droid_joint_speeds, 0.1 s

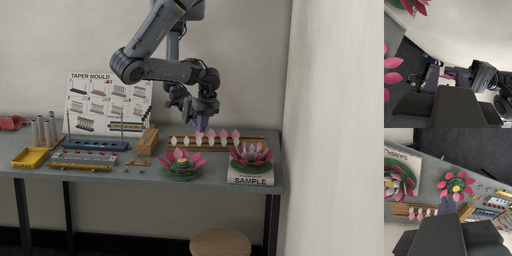R joints -41 3 -40 116 41 -75 66, 98 -24 218, -10 22 -97, -95 -29 3, 3. L joints -1 45 -94 94 25 26 105, 102 23 223, 32 -92 -22, 11 -20 97, 41. Torso joints 746. Base. Camera -158 -1797 898, 11 93 -36, 99 -12 1

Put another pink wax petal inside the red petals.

[0.00, 0.00, 0.00, 0.00, 0.00, 0.00, 0.00, 1.00, 0.00, 0.00, 0.00, 0.00, 0.00, 0.00, 0.00, 0.64, 0.000, 0.000, 0.000, 0.00]
